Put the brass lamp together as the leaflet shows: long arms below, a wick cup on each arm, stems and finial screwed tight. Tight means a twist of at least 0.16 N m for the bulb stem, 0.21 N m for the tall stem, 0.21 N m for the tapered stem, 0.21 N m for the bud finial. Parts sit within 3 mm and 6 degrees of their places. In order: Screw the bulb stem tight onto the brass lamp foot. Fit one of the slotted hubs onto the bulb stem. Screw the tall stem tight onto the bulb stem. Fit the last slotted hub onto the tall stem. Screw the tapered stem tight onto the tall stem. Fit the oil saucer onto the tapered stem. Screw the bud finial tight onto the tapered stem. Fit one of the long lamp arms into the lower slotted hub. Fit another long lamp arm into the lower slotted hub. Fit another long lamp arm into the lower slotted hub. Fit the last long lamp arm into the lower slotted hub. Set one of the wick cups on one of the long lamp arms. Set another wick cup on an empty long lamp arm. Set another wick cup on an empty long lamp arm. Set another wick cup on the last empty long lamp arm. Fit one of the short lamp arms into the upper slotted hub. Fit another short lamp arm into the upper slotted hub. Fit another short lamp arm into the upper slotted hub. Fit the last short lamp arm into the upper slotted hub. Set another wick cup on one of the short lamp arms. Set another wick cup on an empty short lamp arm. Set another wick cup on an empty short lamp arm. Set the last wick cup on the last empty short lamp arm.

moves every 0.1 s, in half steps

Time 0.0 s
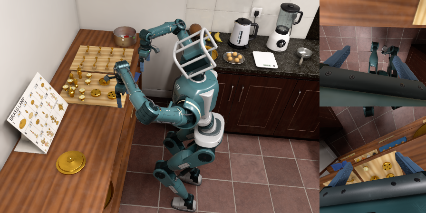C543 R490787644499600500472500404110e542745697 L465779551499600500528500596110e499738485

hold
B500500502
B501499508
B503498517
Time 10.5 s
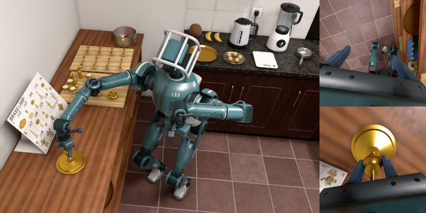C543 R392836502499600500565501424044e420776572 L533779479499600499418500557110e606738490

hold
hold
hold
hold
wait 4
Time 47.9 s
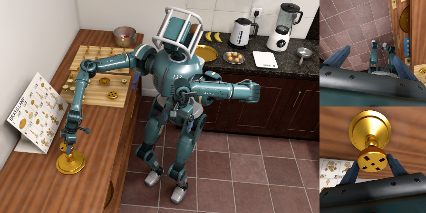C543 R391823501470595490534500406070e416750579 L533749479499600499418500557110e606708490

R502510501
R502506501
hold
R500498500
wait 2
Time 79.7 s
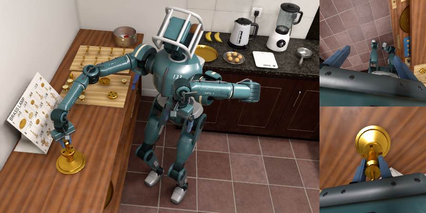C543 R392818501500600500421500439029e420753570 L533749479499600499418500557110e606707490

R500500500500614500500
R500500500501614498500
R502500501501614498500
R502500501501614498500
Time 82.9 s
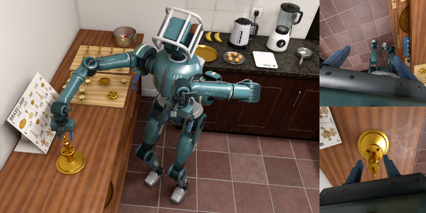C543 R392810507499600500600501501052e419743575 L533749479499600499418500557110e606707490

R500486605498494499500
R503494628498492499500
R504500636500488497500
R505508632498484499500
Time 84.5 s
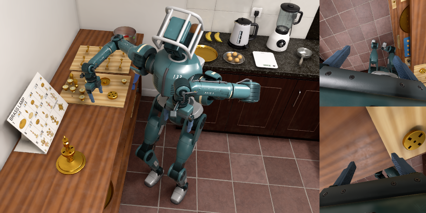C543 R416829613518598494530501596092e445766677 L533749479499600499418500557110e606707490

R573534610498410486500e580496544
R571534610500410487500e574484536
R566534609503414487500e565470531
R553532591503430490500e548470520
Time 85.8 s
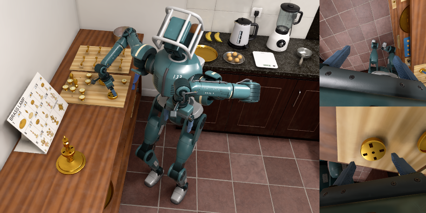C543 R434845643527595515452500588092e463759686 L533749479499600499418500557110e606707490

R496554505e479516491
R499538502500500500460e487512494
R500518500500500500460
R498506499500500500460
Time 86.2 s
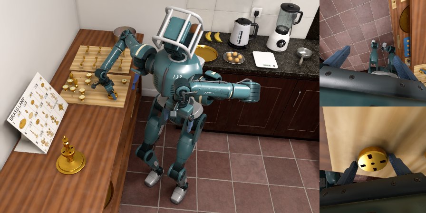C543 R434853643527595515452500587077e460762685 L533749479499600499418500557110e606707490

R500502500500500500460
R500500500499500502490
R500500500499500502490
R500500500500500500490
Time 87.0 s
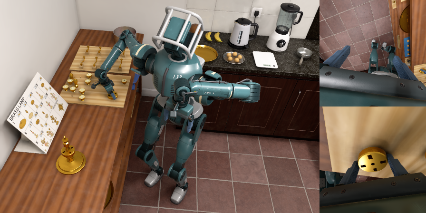C543 R434853643527595515451500587072e459762685 L533749479499600499418500557110e606707490

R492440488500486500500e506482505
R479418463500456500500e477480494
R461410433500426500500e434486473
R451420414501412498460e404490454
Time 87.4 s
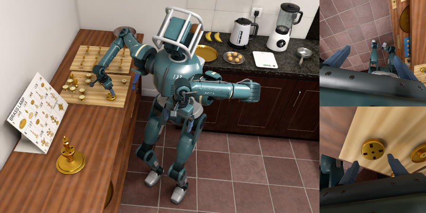C543 R429838636521595522427500569073e455758683 L533749479499600499418500557110e606707490

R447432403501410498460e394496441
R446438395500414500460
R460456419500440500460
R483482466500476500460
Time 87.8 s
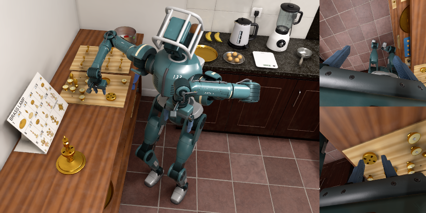C543 R419825616506595531402500518039e434757670 L533749479499600499418500557110e606707491

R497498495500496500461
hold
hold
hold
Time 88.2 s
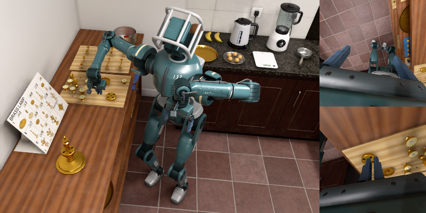C543 R418824615505595531401500516003e433757670 L533749479499600499418500557110e606707491

R511510519500520500500
R522524540500542500540
R534536563500566500540e561506546
R543542578500584500540e585508557
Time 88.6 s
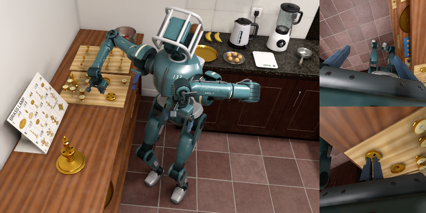C543 R422829623513595528410500543009e440757675 L533749479499600499418500557110e606707490

R546544580500588500540e596508556
R541540574500580500540e593506547
R527536550500556500540e564506528
R514532527500532500540
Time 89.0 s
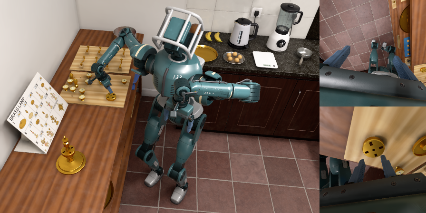C543 R431838638526595516447500585045e459759685 L533749479499600499418500557110e606707490

R505520509500514500540
R502508504502504501538
hold
R500498500500498500500
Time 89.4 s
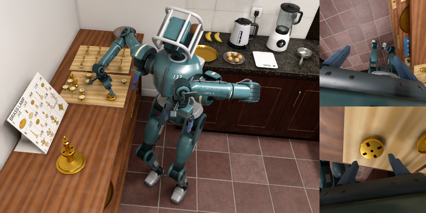C543 R432841639527595515452500588081e460759685 L533749479499600499418500557110e606707490

hold
R500500500
R500506500
R500528500
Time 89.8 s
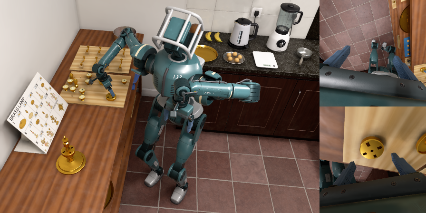C543 R432841639527595515452500588092e460759685 L533749479499600499418500557110e606707490

R500552500
R500558500e478514490
R500550500500500500460e483518492
R500528500500500500460e491510495
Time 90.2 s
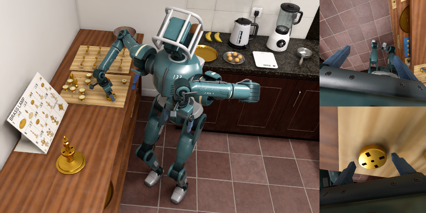C543 R432852639527595515452500588089e455761683 L533749479499600499418500557110e606707491

R500512500500500500460
R500504500499500502460
R500500500499500502460
R500500500500500500490
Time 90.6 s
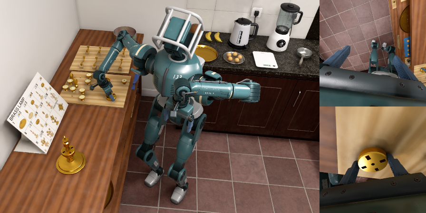C543 R432853639527595515452500588072e455762683 L533749479499600499418500557110e606707490

R500500500500500500490
R500500500500500500490
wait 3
R498468496500494500500
R494434485500484500500e508482506
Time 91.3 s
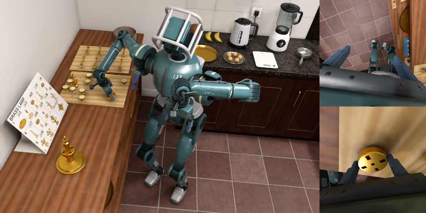C543 R431849639526595516449500586071e455761683 L533749479499600499418500557110e606707490

R482412458500456500500e478488490
R469404429500428500500e438490468
R455412405500414500500e406490448
R448426395501414498500e391494428
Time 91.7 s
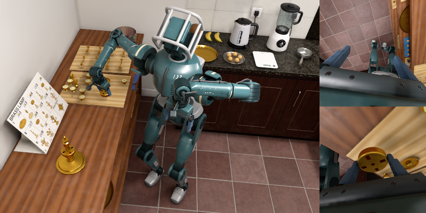C543 R424830622515595527413500549071e444758678 L533749479499600499418500557110e606707490

R447436391501418498500
R443440385498422499500
R446446382498426499500
R448450376499430502500
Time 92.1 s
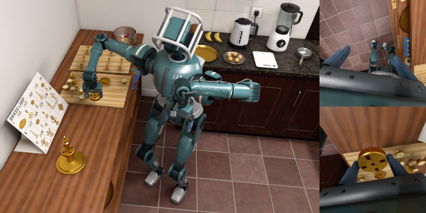C543 R412818598499595531400501493071e423755657 L533749479499600499418500557110e606707490

R449452375499436502500
R453454376500440500500
R456454373500442500500e462468388
R460456371499444502500
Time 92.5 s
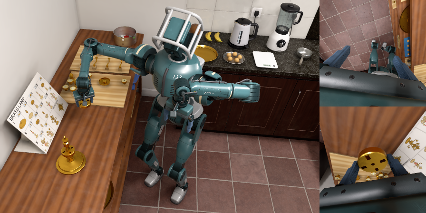C543 R402808570485595528413501450071e411749633 L533749479499600499418500557110e606707491

R462454368499446502500
R467456369497450500500
R469458365497454500500
R472460365499454502500
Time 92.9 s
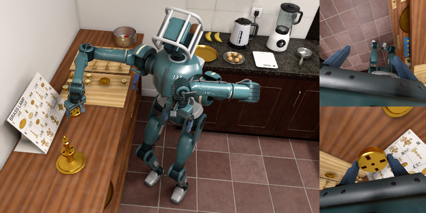C543 R395799541477595520437501422071e409744609 L533749479499600499418500557110e606708491

R478462364499458502500
R483464364499460502500e529482387
R488470368499464502500e539486388
R491478377499468502500e546494391
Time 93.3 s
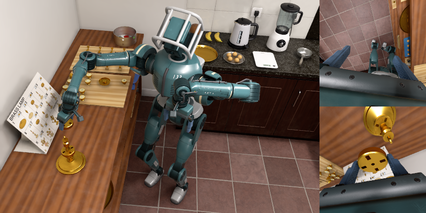C543 R392792513472595513462501407071e415740583 L533749479499600499418500557110e606707490

R495498407499478502500e542504416
R498512442499488502500
R497512475497494500500
hold
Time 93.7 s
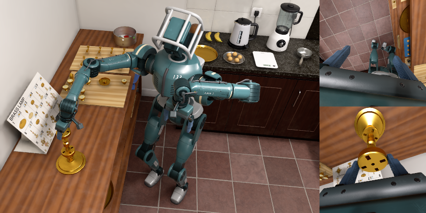C543 R392794501471595509471501404071e422742570 L533749479499600499418500557110e606707490

R496498502
hold
hold
R500506500500500503500
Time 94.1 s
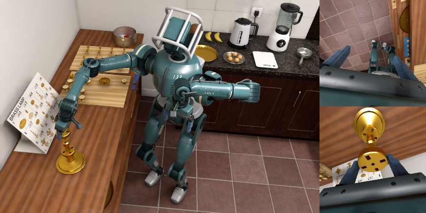C543 R392794501471595509471500404071e421742571 L533749479499600499418500557110e606707490

R500514500
R500516503
R500512503
R500510500
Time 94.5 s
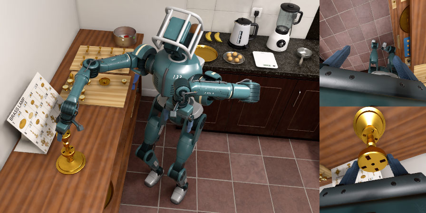C543 R392798502470595509471500404071e421743571 L533749479499600499418500557110e606707490

R500510500
hold
hold
hold
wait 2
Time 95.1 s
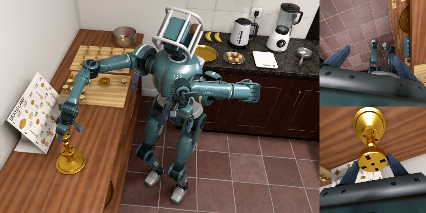C543 R391799502470595509471500404071e421744571 L533749479499600499418500557110e606707490

R500514500
R500530500
R502532501
R502522501
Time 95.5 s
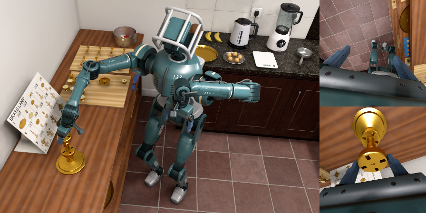C543 R391804502470595509471500404071e421746571 L533749479499600499418500557110e606707490

R500510500
R500504500500500500514
hold
hold
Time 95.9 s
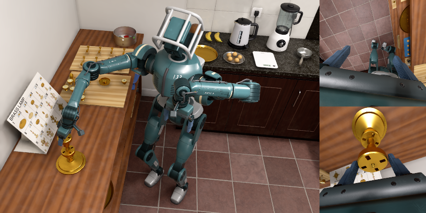C543 R391806502470595509471500404081e421747570 L533749479499600499418500557110e606707490

hold
R502496501
R500478503500502500500
R497460513500508500500
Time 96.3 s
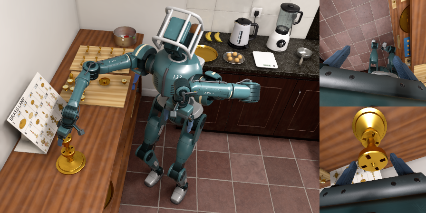C543 R391804502470595509470500404085e421746571 L533749479499600499418500557110e606707490

R489456552500530497500
R479464593498552493500
R475476621495570493500
R478488631495582493500
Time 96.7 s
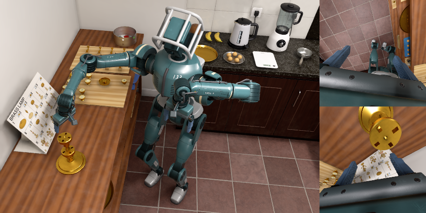C543 R388796519477596516440499420085e414742584 L533749479499600499418500557110e606707490

R481494633493592492500
R483500633492598494500
R485504637491602495500
R488508634493604497468e496510627
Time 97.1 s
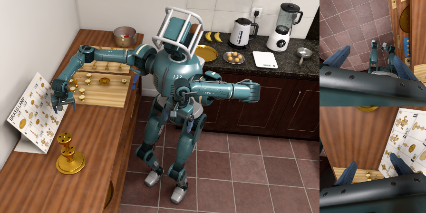C543 R384796548495598519402499478085e409744609 L533749479499600500418500557110e606707490

R488510631491606498500
R487514628492608501500
R487518628492608504500
R487520628493606505500
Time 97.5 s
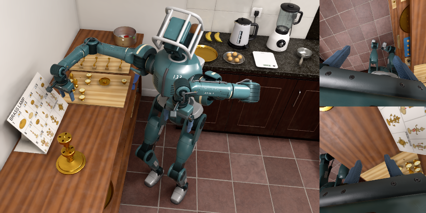C543 R382799575507599511416500555054e412749636 L533749479499600500418500557110e606707490

R487522625496604505500
R484524623496602505500
R481528626498600506500
R480530627499594507500e563524581
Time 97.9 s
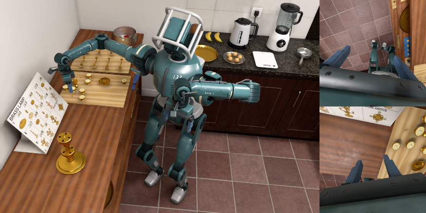C543 R379804599508600502469500595053e423754659 L533749479499600500418500557110e606707490

R480532627501590506500e562524570
R478536623501584506500e556526555
R477538625503580505500
R477540622503574505500
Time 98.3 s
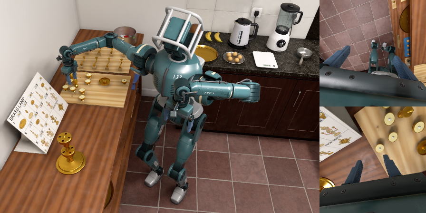C543 R374812630503600498541500591053e436759671 L533749479499600499418500557110e606707490

R474544622503570502500
R472548621503564502500e523508516
R473550614503556502500e512512507
R474552602503546502500e498510499
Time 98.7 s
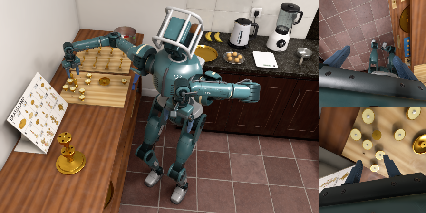C543 R368822656501600499579500561053e441761675 L533749479499600499418500557110e606707490

R481550572502530501500e492506494
R488542541502516501500e491506493
R495522516502506501500
hold
